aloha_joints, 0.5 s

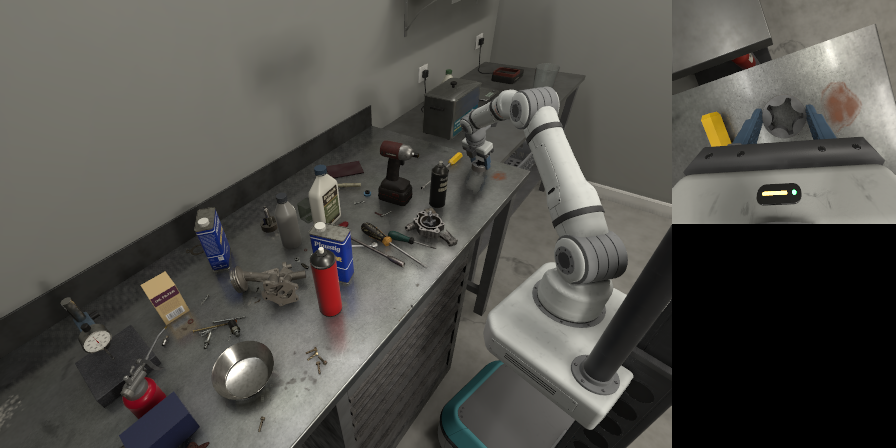R joints 30 52 73 -28 48 -99, 630 -416 26, -2 -39 -92, -100 5 0, 61. Torso joints 526. Base. Camera -107 782 853, 65 -41 -64, -60 -79 -10
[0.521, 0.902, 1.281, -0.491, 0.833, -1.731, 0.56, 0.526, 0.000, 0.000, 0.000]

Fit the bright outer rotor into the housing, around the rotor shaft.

[0.521, 0.865, 1.272, -0.473, 0.873, -1.759, 0.47, 0.526, 0.000, 0.000, 0.000]
